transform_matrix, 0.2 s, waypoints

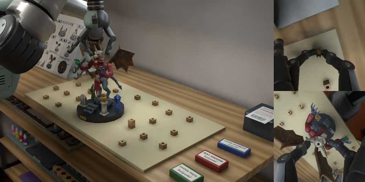R 489 11 254, -8 -16 -98, -82 57 -3, 42, tips 0 -31 145, 23 102 129, 0 29 146, -23 102 129. L 680 328 42, 13 31 -94, 92 -39 0, 11, tips 0 14 144, 23 -87 141, 0 -14 146, -23 -88 141. Base. Camera -264 -1044 638, 61 69 -39, 75 -66 0
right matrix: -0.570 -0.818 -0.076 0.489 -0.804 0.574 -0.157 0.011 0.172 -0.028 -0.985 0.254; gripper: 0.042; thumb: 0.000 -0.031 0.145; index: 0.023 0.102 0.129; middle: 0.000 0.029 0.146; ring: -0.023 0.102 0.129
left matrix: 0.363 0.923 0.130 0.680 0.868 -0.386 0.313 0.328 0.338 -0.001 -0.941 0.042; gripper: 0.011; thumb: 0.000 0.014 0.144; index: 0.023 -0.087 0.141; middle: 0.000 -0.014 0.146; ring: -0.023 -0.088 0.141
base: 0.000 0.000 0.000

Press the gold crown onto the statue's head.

right matrix: -0.570 -0.818 -0.075 0.490 -0.804 0.574 -0.157 0.014 0.172 -0.029 -0.985 0.275; index: 0.023 0.102 0.130; ring: -0.023 0.102 0.130
left matrix: 0.363 0.922 0.131 0.680 0.868 -0.386 0.312 0.327 0.338 0.000 -0.941 0.059; gripper: 0.000; thumb: 0.000 -0.014 0.126; index: 0.023 -0.084 0.142; middle: 0.000 0.031 0.113; ring: -0.023 -0.089 0.140
